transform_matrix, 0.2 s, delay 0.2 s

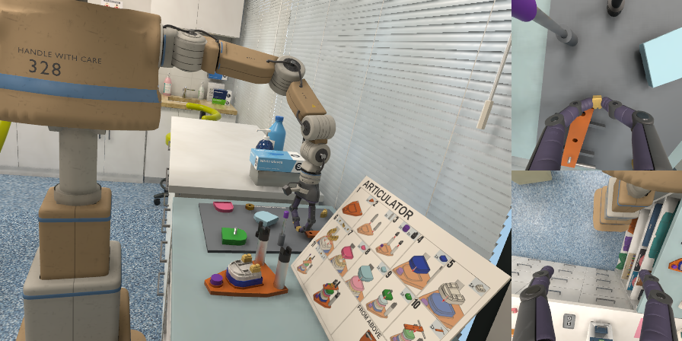R 286 -196 424, 0 0 -100, 0 100 0, 126, tips 0 -74 146, 0 74 147. L 229 629 36, 1 0 -100, -98 -22 -1, 8, tips 0 13 145, 0 -11 145. Base. Camera 1106 102 509, -88 36 -30, 33 93 15
right matrix: -1.000 0.001 -0.003 0.286 0.001 1.000 -0.001 -0.196 0.003 -0.001 -1.000 0.424; gripper: 0.126; thumb: 0.000 -0.074 0.146; index: 0.000 0.074 0.147
left matrix: 0.220 -0.976 0.005 0.229 -0.976 -0.219 0.004 0.629 -0.003 -0.006 -1.000 0.036; gripper: 0.008; thumb: 0.000 0.013 0.145; index: 0.000 -0.011 0.145
base: 0.000 0.000 0.000

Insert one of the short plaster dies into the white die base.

right matrix: -1.000 0.001 -0.004 0.285 0.001 1.000 -0.001 -0.196 0.004 -0.001 -1.000 0.424
left matrix: -0.199 -0.980 0.009 0.221 -0.980 0.199 0.000 0.639 -0.001 -0.009 -1.000 0.070; gripper: 0.000; thumb: 0.000 -0.004 0.137; index: 0.000 0.013 0.133
